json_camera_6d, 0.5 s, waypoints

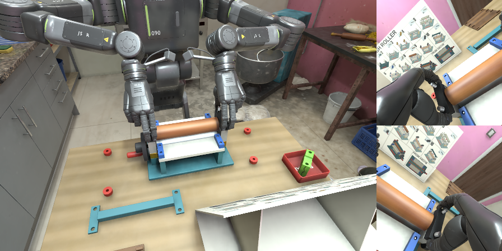R -112 6 611, 1 76 65, 23 63 -75, 67, tips 15 6 125, 24 88 126, 6 88 125, -10 43 56, -22 42 51. L 103 -24 647, 1 76 64, -20 -63 75, 67, tips 15 -6 124, 23 -88 125, 6 -88 125, -10 -43 56, -22 -42 51. Base. Camera 1429, -1 -76 -64
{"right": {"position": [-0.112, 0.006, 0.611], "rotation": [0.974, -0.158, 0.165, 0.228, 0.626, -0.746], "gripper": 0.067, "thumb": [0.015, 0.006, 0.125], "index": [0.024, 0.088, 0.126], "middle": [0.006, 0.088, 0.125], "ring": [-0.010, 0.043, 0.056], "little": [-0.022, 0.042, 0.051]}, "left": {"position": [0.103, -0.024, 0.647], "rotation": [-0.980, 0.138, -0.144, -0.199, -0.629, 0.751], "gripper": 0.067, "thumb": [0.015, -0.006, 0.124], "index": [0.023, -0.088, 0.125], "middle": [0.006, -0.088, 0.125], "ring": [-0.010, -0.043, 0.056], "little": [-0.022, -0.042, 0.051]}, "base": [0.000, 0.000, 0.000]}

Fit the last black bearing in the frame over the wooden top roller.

{"right": {"position": [-0.112, 0.008, 0.614], "rotation": [0.976, -0.152, 0.158, 0.218, 0.624, -0.750], "gripper": 0.071, "thumb": [0.014, 0.003, 0.125], "index": [0.024, 0.091, 0.125], "middle": [0.006, 0.090, 0.125], "ring": [-0.010, 0.042, 0.057], "little": [-0.022, 0.042, 0.051]}, "left": {"position": [0.104, -0.023, 0.648], "rotation": [-0.978, 0.143, -0.150, -0.207, -0.626, 0.752], "gripper": 0.071, "thumb": [0.015, -0.004, 0.124], "index": [0.023, -0.091, 0.126], "middle": [0.006, -0.091, 0.126], "ring": [-0.011, -0.042, 0.056], "little": [-0.021, -0.041, 0.052]}, "base": [0.000, 0.000, 0.000]}
